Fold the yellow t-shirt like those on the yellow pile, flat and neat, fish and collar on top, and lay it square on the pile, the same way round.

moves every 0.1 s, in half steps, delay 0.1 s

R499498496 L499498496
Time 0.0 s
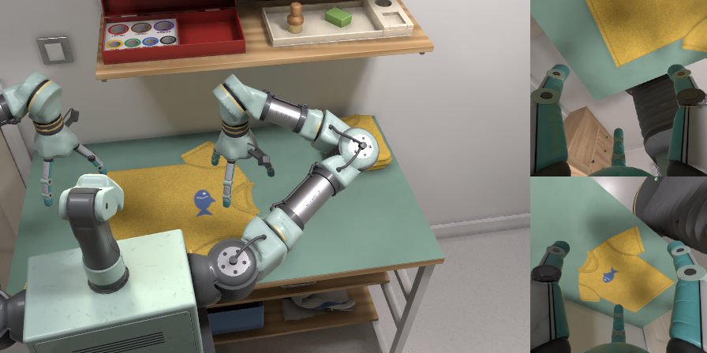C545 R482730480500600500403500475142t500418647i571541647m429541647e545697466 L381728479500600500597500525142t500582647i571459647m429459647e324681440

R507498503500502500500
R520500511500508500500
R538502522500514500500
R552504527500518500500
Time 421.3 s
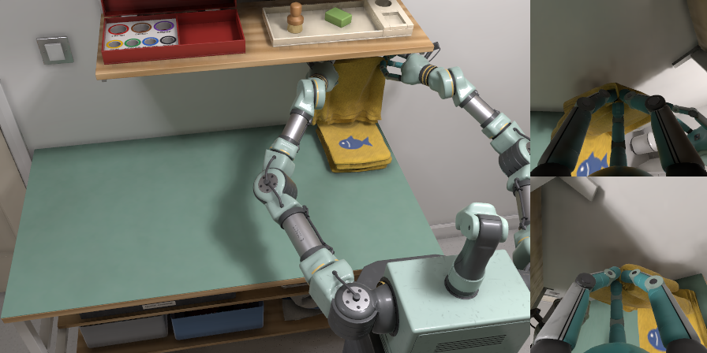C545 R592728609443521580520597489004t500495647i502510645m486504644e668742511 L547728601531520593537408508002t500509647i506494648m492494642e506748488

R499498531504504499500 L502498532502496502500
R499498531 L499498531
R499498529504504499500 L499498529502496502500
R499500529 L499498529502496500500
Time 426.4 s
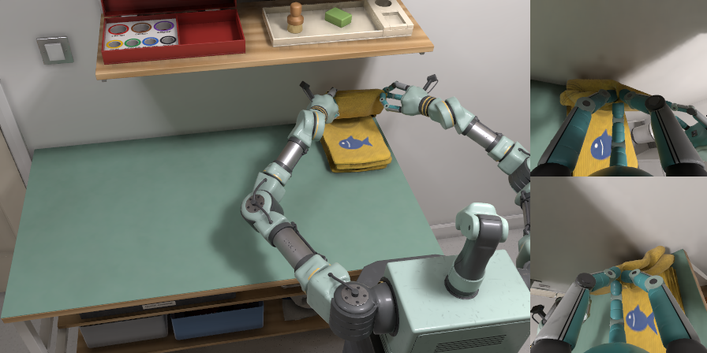C545 R595754601441526577520596483004t500495647i502510645m486504644e680757509 L549754593534526590535408514002t500509647i506494648m492494642e497764483

R504512475 L502510477498502498500
R503514473498498498500 L504514475
R503514471 L503516473498502498500
R503514471496498501500 L505516471498502498500
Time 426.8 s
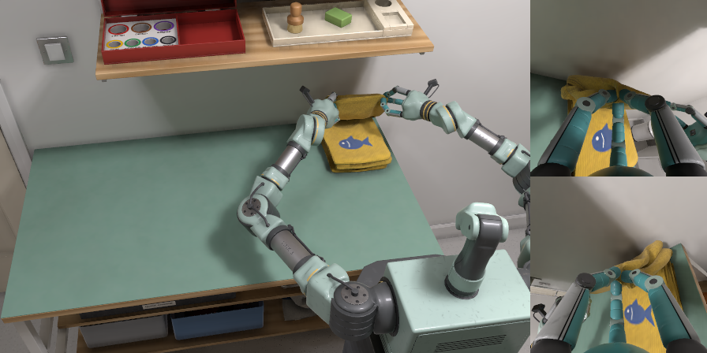C545 R595756597441527576520596482004t500495647i502510645m486504644e683758508 L550756590535527590535407514002t500509647i506494648m492494642e495766481

R505516471 L505516469498502498500
R505518469496498501500 L505518469498502498500
R505520469 L503520469496502499500
R505520469496498501500 L503522469
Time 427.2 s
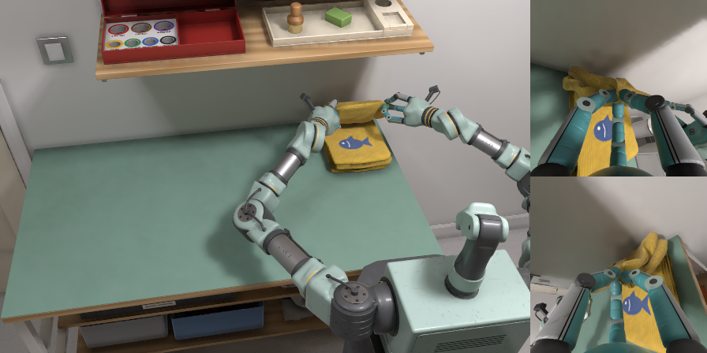C545 R596759593440528575520596480004t500495647i502510645m486504644e686760507 L551759585536528589534407515002t500509647i506494648m492494642e492769479

R503520469496496501500 L504520467496504499500
R502522467496496501500 L504524467
R502524467496496501500 L504522467496504499500
R504524467496498499500 L504522467496502499500
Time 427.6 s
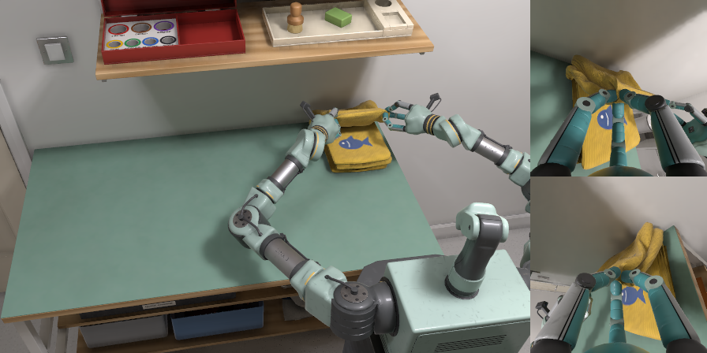C545 R596764588439530573520595478004t500495647i502510645m486504644e689763506 L551764580538530588534407517002t500509647i506494648m492494642e489772476

R504522467496498499500 L502522467496502499500
R504524467494498499500 L502524467496502499500
R503524469494496501500 L502524467495504497500
R503524471494496501500 L503524469493504497500
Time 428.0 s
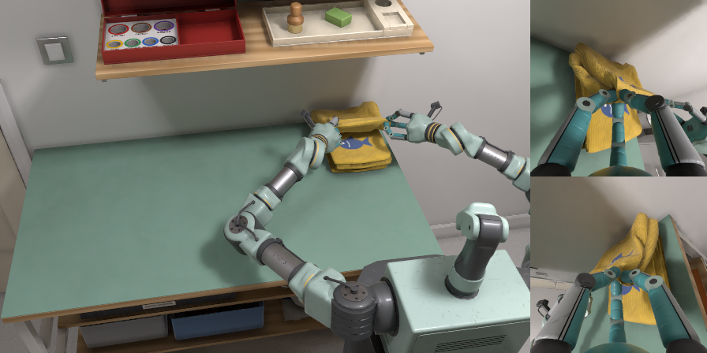C545 R597768582438532572521595476004t500495647i502510645m486504644e692766504 L552768574539531586533408518002t500509647i506494648m492494642e486774473

R501524471494498501500 L503524469
R503524471494498501500 L503522471496502499500
R503522473 L501522473496502499500e490506488
R504520475496498499500 L502522475494502499500
